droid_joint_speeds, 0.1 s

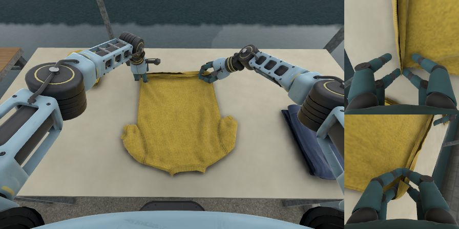R joints 73 26 -93 42 -49 44 130, 682 -144 45, 36 61 -71, 61 43 67, 0, tips 18 -4 131, 19 6 132, -19 8 134, -19 -6 132. L joints 80 4 -106 28 -90 55 -153, 698 137 32, 34 0 -94, -94 0 -34, 40, tips 19 28 131, 19 -28 131, -19 -8 130, -19 9 130. Torso joints 691. Base. Head 0 57. Camera 125 -1 578, 54 0 -84, 0 -100 0

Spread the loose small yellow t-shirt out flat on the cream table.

[0.01, -0.01, 0.00, -0.02, 0.00, 0.02, 0.00, 0.82, -0.003, -0.061, 0.013, 0.000, 0.088, 0.020, 0.000, 0.095, 0.017, 0.000, -0.091, 0.016, -0.04, -0.09, 0.03, -0.20, 0.04, 0.00, -0.12, 0.64, 0.000, 0.000, 0.000, 0.000, 0.000, 0.000, 0.000, 0.000, 0.000, 0.000, 0.000, 0.000, 0.000, 0.000, 0.000, 0.00, 0.00, 0.00]
